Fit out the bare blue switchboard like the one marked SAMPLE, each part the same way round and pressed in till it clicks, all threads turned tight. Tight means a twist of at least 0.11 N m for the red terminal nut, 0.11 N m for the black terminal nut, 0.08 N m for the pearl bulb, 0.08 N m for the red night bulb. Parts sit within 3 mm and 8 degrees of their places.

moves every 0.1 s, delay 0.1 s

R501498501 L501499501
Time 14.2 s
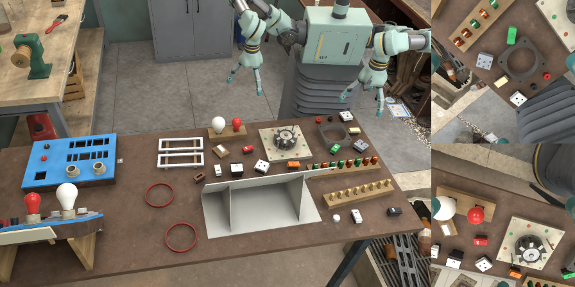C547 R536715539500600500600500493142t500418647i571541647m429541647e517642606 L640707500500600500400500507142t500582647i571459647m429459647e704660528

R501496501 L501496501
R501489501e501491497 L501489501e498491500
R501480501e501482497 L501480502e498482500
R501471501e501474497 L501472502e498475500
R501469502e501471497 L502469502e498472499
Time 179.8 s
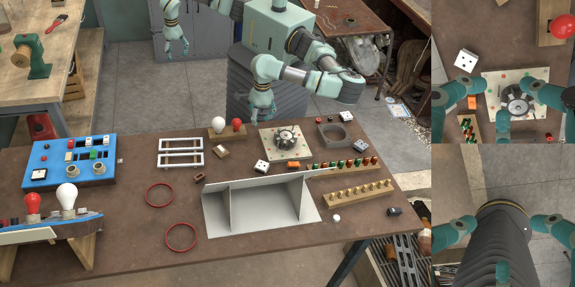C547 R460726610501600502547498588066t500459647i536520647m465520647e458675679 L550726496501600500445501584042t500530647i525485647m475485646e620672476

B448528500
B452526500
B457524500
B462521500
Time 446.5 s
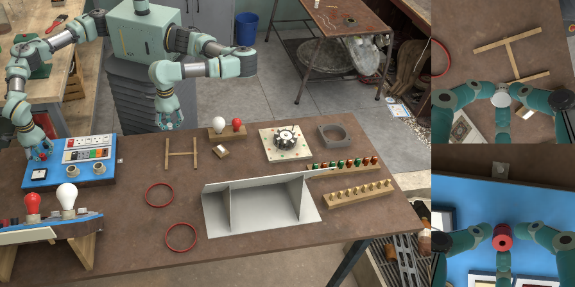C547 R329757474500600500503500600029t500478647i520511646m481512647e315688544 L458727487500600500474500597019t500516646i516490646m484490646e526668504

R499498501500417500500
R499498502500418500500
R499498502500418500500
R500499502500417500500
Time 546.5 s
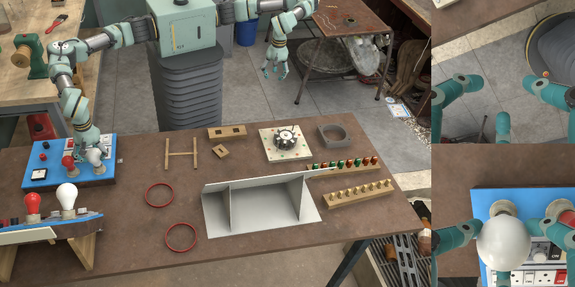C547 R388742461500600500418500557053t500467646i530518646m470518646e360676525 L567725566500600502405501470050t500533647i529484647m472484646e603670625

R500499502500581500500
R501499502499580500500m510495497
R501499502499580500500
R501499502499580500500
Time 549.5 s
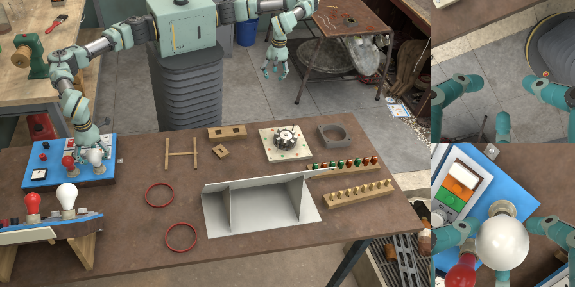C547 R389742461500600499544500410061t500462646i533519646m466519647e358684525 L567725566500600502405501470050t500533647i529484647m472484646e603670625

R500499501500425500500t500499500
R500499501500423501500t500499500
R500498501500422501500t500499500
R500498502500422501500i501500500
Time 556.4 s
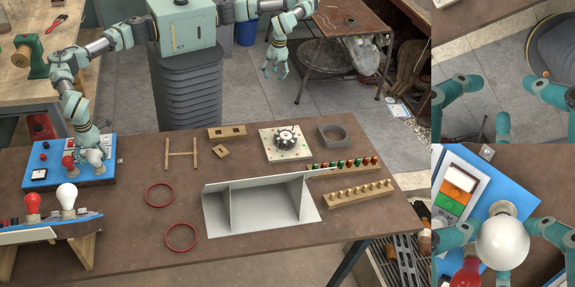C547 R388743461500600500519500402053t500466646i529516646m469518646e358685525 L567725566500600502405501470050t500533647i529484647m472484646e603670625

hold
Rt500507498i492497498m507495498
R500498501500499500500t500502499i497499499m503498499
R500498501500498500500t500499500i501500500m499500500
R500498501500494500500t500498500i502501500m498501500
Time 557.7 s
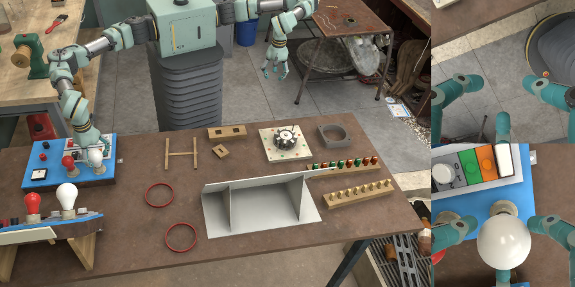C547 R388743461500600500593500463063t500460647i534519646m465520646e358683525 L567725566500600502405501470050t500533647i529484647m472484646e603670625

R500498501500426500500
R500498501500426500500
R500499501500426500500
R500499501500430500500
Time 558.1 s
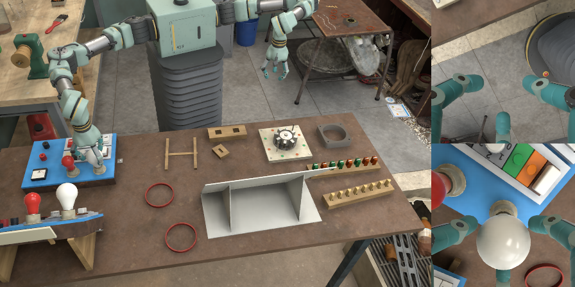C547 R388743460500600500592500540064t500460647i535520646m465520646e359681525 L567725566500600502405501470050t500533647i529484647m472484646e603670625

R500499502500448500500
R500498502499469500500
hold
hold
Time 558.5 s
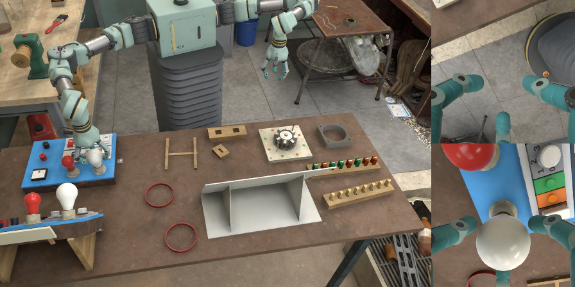C547 R388743461500600500558500581064t500460647i535520646m465520646e359680525 L567725566500600502405501470050t500533647i529484647m472484646e603670625

hold
hold
Rt500504500i497498500m503498500
Rt500505500i496498500m504498500
Rt500505500i496498500m504498500
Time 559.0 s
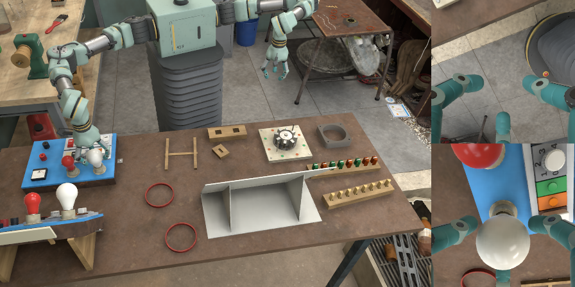C547 R388743461500600500556500583061t500462647i533519646m466519646e359680525 L567725566500600502405501470050t500533647i529484647m472484646e603670625

Rt500505500i496498500m504498500
Rt500505500i496498500m499500500
Rt500502499i498499499m503499499
Rt500505498i494496498m507496498
Rt500508498i490494497m512493497
R501499501500503500500t500508498i489494497m512493497
R501499501500519500500t500508498
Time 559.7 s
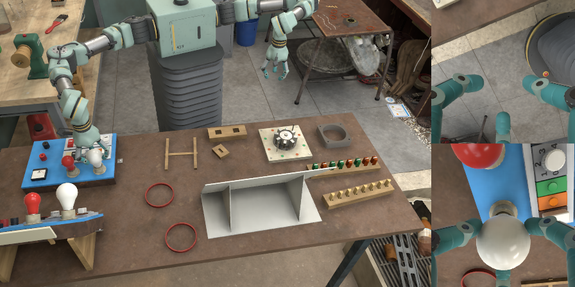C547 R388743461500600500557500582053t500466646i530517646m469518646e359680525 L567725566500600502405501470050t500533647i529484647m472484646e603670625

R501499501501537501500
R501500501501551501500
R501500501500558500500e503501498
R501499502500561500500
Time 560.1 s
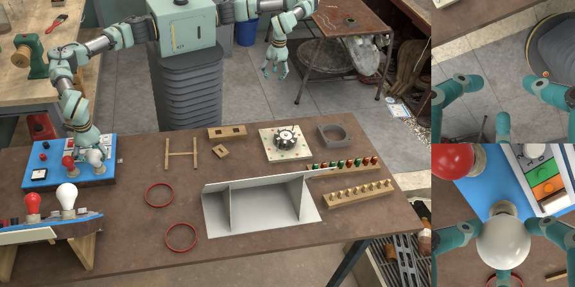C547 R388743461500600500587500550053t500466646i531517646m470518646e359681525 L567725566500600502405501470050t500533647i529484647m472484646e603670625

R501499502500563500500
R501499501500563500500
R501500501500560500500
R500499501500545500500
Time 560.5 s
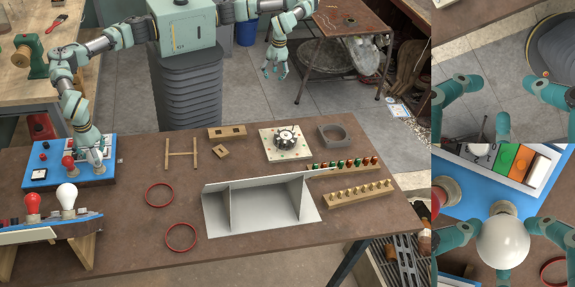C547 R388743461500600500599500486053t500466646i531516646m470518646e359682525 L567725566500600502405501470050t500533647i529484647m472484646e603670625

Ri488497497m509494497
hold
hold
Ri486499497m507491497
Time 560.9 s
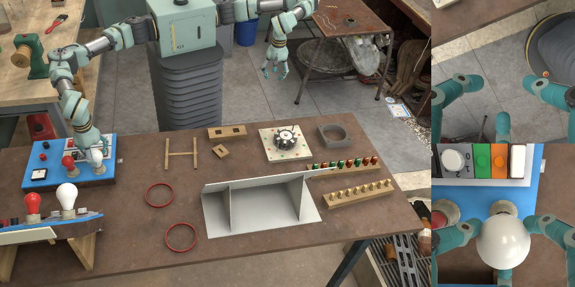C547 R388743461500600501594500465053t500466646i532515646m471519646e359682525 L567725566500600502405501470050t500533647i529484647m472484646e603670625

hold
Rt500506498i490498498m506493498
Rt500502499i496500499m502498499
Rt500499500i501500500m500501500
Rt500498500i502501500m499502500
Rt500497500i503502500m497502500
Rt500496500i503503500m496502500
Rt500495500i503504500m495502500
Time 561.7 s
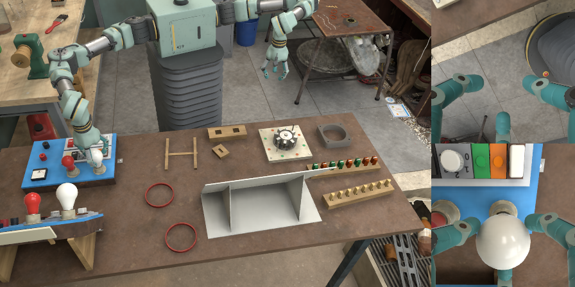C547 R388743460500600501593500464060t500462646i535516646m468521646e359682525 L567725566500600502405501470050t500533647i529484647m472484646e603670625

Ri502504500m496501500
Ri501503500m497500500
Ri500502500
R501497502500499500500
R501491502500493500500
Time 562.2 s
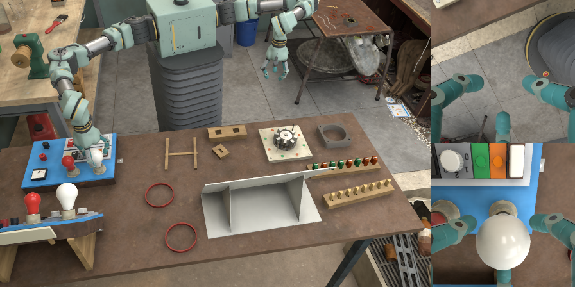C547 R388743461500600501593500464067t500459646i537520646m464521646e359682525 L567725566500600502405501470050t500533647i529484647m472484646e603670625

R500482502499484500500
R500471501499474500500
R501463502499466500500
R505456506500462500500
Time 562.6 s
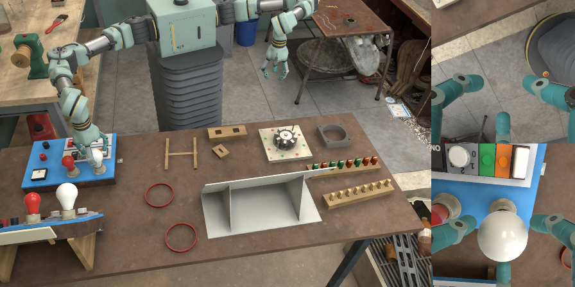C547 R388738461500600500598500481067t500459646i536521646m464521646e359679525 L567725566500600502405501470050t500533647i529484647m472484646e603670625

R512453513500460500500
R526462529500459500500
R540475544500459501500
R551489557500459501500
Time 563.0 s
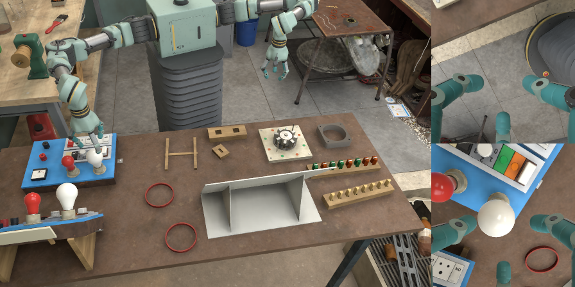C547 R393725465500600500597500523067t500459646i536521646m464521646e358674527 L567725566500600502405501470050t500533647i529484647m472484646e603670625

R557498563500459500500
R559502566501459500500e501497500
R560504566501459500500e507496495
R561505566501459500500e514494490
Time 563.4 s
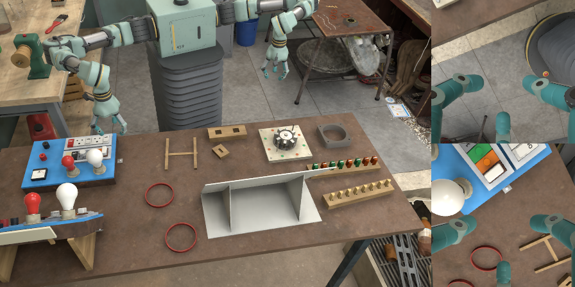C547 R410724483499600499578501562067t500459646i536521646m464521646e357673528 L567725566500600502405501470050t500533647i529484647m472484646e603670625

R560505566501459500500e519493486
R554505560501463499500
R545504551501469499500
R530503535501479499500
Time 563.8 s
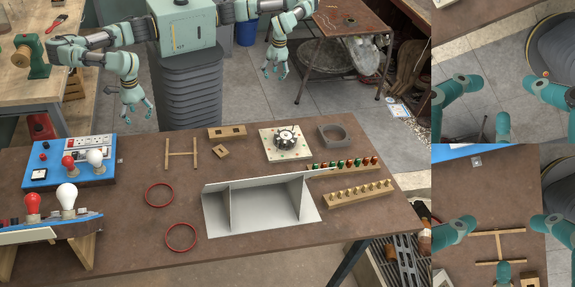C547 R428726502499600499546501589067t500459646i536521646m464521646e363671524 L567725566500600502405501470050t500533647i529484647m472484646e603670625

R517501520
hold
hold
hold
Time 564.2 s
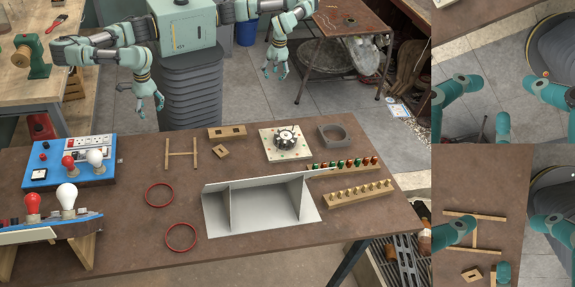C547 R434727509500600500533501594067t500459646i536521646m464521646e365670522 L567725566500600502405501470050t500533647i529484647m472484646e603670625

hold
hold
hold
hold
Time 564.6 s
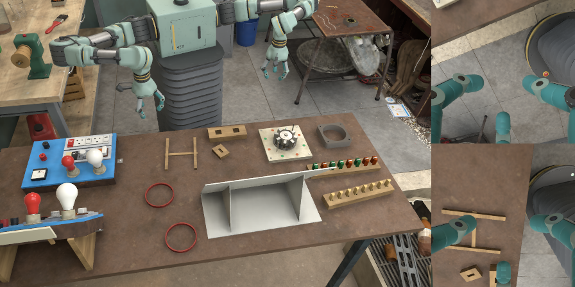C547 R434727509500600500533500594067t500459646i536521646m464521646e365670522 L567725566500600502405501470050t500533647i529484647m472484646e603670625

hold
hold
hold
hold
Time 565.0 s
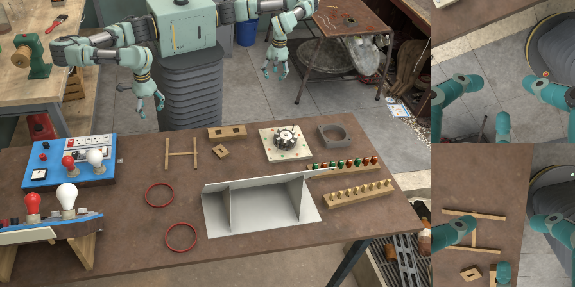C547 R434727509500600500533500594067t500459646i536521646m464521646e365670522 L567725566500600502405501470050t500533647i529484647m472484646e603670625

done
